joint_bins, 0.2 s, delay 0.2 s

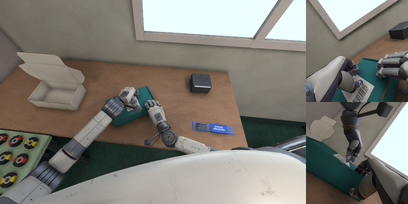R joints -2 27 -49 98 -83 -38 105, 482 -83 60, 72 14 -68, 66 13 74, 52, tips 15 13 124, 21 80 126, 4 81 126, -13 80 122, -28 82 109. L joints 24 19 -53 96 5 -43 40, 554 -24 97, 26 -26 -93, -86 38 -34, 21, tips 15 -30 125, 21 -65 125, 4 -66 125, -12 -66 121, -27 -68 109. Torso joints 770. Base. Head -14 57. Camera 116 -17 718, 53 -13 -84, -24 -97 0

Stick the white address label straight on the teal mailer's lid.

128 128 128 129 129 128 127 99 128 128 128 128 128 128 128 128 128 128 128 128 128 128 128 127 128 128 130 128 127 128 63 128 129 128 128 128 128 128 128 128 128 128 128 128 128 128 127 128 128 128 128 128
